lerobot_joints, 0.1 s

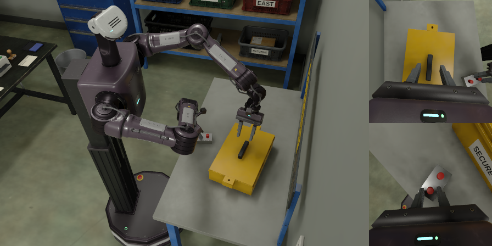R joints 77 6 -110 101 -57 -32 -44, 368 95 45, 25 23 -94, 67 -74 0, 31. L joints 103 6 -130 58 -37 52 -127, 597 -18 190, -17 -44 -88, -94 34 1, 48. Torso joints 801. Base. Camera 540 -978 1305, -15 67 -73, 99 14 -7
{"right_j1.pos": 76.7, "right_j2.pos": 6.1, "right_j3.pos": -110.2, "right_j4.pos": 100.9, "right_j5.pos": -56.8, "right_j6.pos": -32.3, "right_j7.pos": -44.1, "right_grip.pos": 29, "left_j1.pos": 103.0, "left_j2.pos": 5.8, "left_j3.pos": -129.7, "left_j4.pos": 57.9, "left_j5.pos": -37.1, "left_j6.pos": 51.5, "left_j7.pos": -127.4, "left_grip.pos": 43, "t1.pos": 801.3, "forward.pos": 0.0, "left.pos": 0.0, "turn_left.pos": 0.0}

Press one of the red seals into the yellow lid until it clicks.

{"right_j1.pos": 76.8, "right_j2.pos": 6.1, "right_j3.pos": -110.1, "right_j4.pos": 100.9, "right_j5.pos": -56.9, "right_j6.pos": -32.2, "right_j7.pos": -44.0, "right_grip.pos": 0, "left_j1.pos": 103.0, "left_j2.pos": 5.8, "left_j3.pos": -129.8, "left_j4.pos": 57.9, "left_j5.pos": -37.1, "left_j6.pos": 51.5, "left_j7.pos": -127.4, "left_grip.pos": 43, "t1.pos": 801.3, "forward.pos": 0.0, "left.pos": 0.0, "turn_left.pos": 0.0}
